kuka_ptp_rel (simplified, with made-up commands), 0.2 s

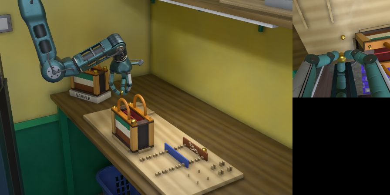R joints -13 4 110 34 -91 128, 403 138 182, 0 0 -100, -29 -96 0, 14, tips 0 -14 152, 14 8 152, -14 8 153. Torso joints 823. Base. Camera 332 -1420 813, 10 91 -39, 99 -12 -1

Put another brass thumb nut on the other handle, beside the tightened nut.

PTP_REL {A1 6.05, A2 3.41, A3 3.50, A4 3.02, A5 -9.19, A6 -0.98}
GRIP(0.3)
